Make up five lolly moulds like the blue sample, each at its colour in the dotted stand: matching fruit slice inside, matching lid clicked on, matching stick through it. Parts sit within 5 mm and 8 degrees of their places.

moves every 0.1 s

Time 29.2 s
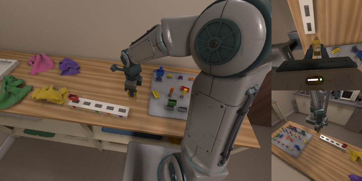C552 R491631348500600499519501598025e532520291

R445503504
R444504504500501500500
R445503504
R445503504
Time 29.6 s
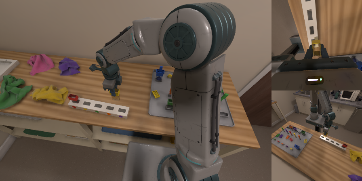C552 R468632350500600499520501598025e522526301

R445503504
R445504504
R445505504
R446506504
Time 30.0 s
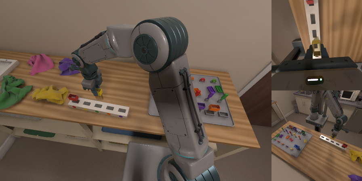C552 R443633352500600499520501598025e508536309

R447508504501501500500
R454513504
R464517503
R480519501
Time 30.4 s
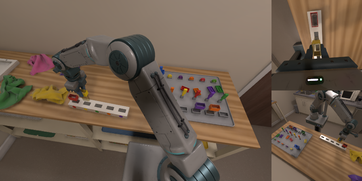C552 R424639353501600500521500598025e494548313

R494518500500500501500
R501512500
R502507501
hold
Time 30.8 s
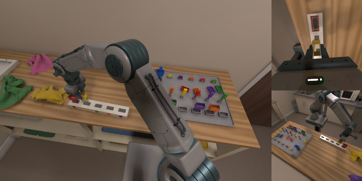C552 R422644353500600500521500598025e492551315

R501501500
hold
hold
R500500500
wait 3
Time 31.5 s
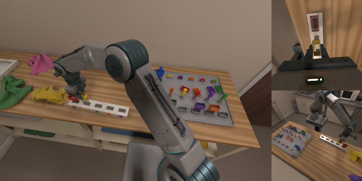C552 R422645353500600500521500598025e492551315

R501505500
R501511500
R501517500
R500519500
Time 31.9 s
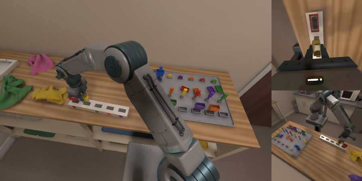C552 R422650354500600500521500598025e491552316

R500518499
R500514499
R500508500
R500503500
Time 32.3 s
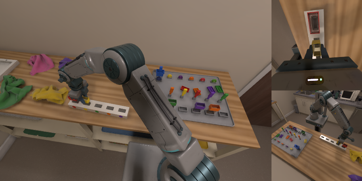C552 R422655354500600500521500598025e489555317

hold
hold
R500500500500500500523
hold
hold
